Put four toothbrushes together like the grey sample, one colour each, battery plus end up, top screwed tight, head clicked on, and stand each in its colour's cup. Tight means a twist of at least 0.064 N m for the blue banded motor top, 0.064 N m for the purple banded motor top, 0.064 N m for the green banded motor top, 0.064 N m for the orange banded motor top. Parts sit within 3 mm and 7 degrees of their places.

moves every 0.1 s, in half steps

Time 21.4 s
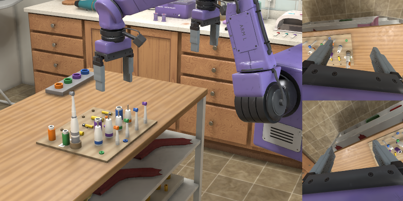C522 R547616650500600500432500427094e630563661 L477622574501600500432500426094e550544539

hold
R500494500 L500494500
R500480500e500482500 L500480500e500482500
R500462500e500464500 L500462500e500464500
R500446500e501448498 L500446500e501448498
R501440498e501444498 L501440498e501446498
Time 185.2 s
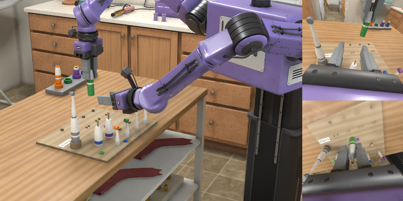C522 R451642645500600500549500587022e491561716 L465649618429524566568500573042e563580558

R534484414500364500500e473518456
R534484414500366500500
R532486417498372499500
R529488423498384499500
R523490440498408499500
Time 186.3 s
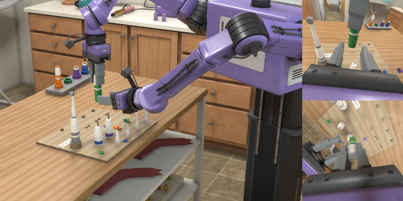C522 R459638624501600500438500579022e485565701 L465649618429524566568500573042e563581558

hold
hold
L501500498
hold
R502498501
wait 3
R500500500 L491500509
L482500518
L472500528
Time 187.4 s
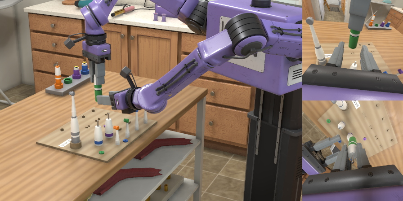C522 R459638624501600500439500579022e485565702 L464649619429524566568500573042e563581559

L467500532
L468500531
L474498527
L484498517
L494498508500500500473
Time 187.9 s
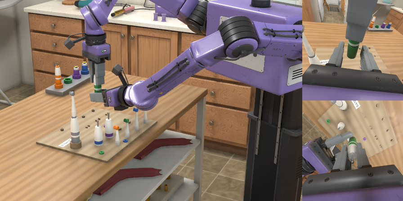C522 R459638624501600500439500579022e485565702 L458649625429524566568500573042e559584565

hold
hold
L502500501
R500498500499504502500
R500500500499528502500
R500500500499558502500e507486495 L502500501500500500490
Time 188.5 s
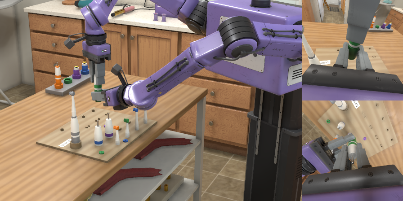C522 R459638624500600500442500581022e485564702 L457649625429524566568500573023e559584565

R500500500500594500500
R499498497500620500500
R499498497500636500500e523458478
R501498498502642501500
R500498500502644501500
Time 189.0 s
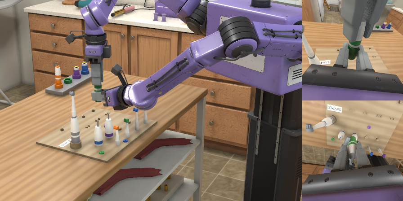C522 R459638624501600500522500598022e489557698 L457649625429524566568499573023e559584565

R500498500500644500500
R500498500499644502500e535454464
R500498500499642502500
R500498500502642501500
R499500497500642500500
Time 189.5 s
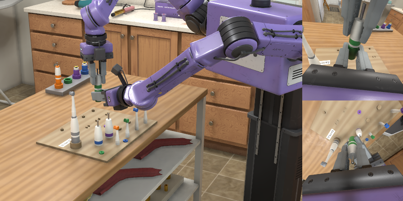C522 R459638624501600500596500529022e496547690 L457649625429524566568500573023e559584565

R499500497502644501500
R499498497502644501500e546466447
R500498500502644501500
R500498500499642502500
R500500500499642502500
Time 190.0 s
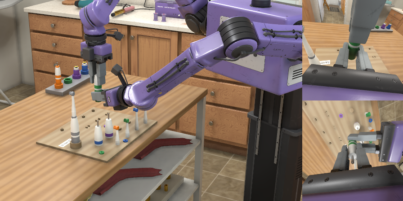C522 R459638624501600500571499430022e506540679 L457649625429524566568499573023e559585565

R501500498501642503500
R499498497502644501500
R499498497502644501500
R499498497500642500500
R500500500500642500500
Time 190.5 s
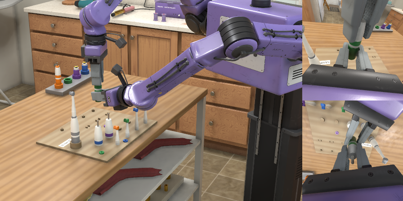C522 R459638624501600500474500404022e516538665 L457649625429524566568499573023e559584565

R500500500500642500500
R500500500502642501500
R499500497502642501500
R499500497502642501500e524508467
R501500498499644502500
